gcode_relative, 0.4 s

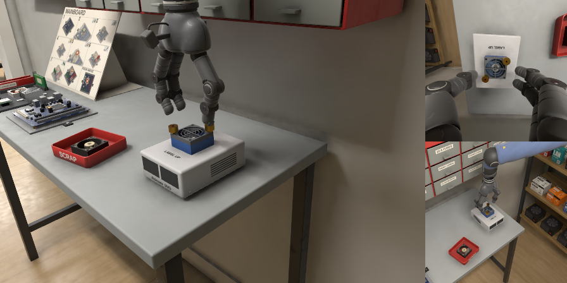R 679 -545 901, 1 0 -100, 41 91 1, 76, tips 0 -50 177, 15 48 178, -15 48 178. Base. Camera 96 -845 1140, 83 36 -43, 38 -92 -5

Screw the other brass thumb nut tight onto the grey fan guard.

G91 G1 X3.4 Y-4.6 Z-15.5 A0.3 B0.5 C1.1 S76.6
